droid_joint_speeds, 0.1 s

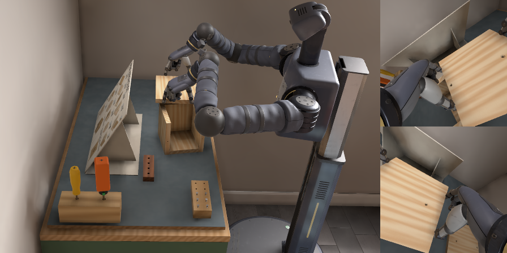R joints 65 39 -43 113 57 -95 48, 544 -143 212, -3 14 -99, 99 16 0, 64, tips 10 -9 122, 16 96 126, 6 43 75, -10 40 66, -22 39 60. L joints 93 31 -79 116 60 -96 94, 511 56 210, 2 -13 -99, -98 -18 0, 65, tips 16 10 123, 15 -96 126, 6 -43 74, -10 -40 67, -21 -39 60. Torso joints 692. Base. Camera 312 1546 1093, 8 -83 -55, -99 -14 8

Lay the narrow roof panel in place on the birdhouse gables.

[0.00, 0.00, 0.00, 0.00, 0.00, 0.00, 0.00, 0.36, 0.000, 0.000, 0.000, 0.000, 0.000, 0.000, 0.000, 0.000, 0.000, 0.000, 0.000, 0.000, 0.000, 0.000, 0.000, 0.00, 0.00, 0.00, 0.00, 0.00, 0.00, 0.00, 0.34, -0.007, 0.016, -0.008, 0.000, 0.000, 0.000, 0.000, 0.000, 0.000, 0.000, 0.000, 0.000, 0.000, 0.000, 0.000, 0.000, -0.027, 0.000, 0.08]
